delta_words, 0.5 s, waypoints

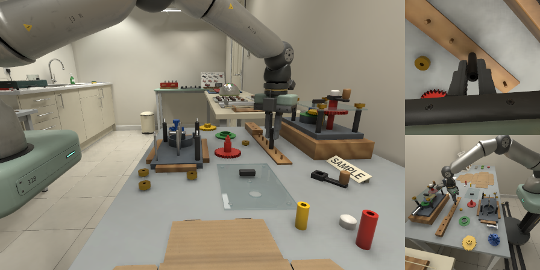R 209 177 612, 0 100 0, 74 0 -67, 13. Base. Camera 1029, 0 28 96, 100 1 0

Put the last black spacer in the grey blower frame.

R left 6 up 25 near 2 tipaway 0 close 13 B500500500
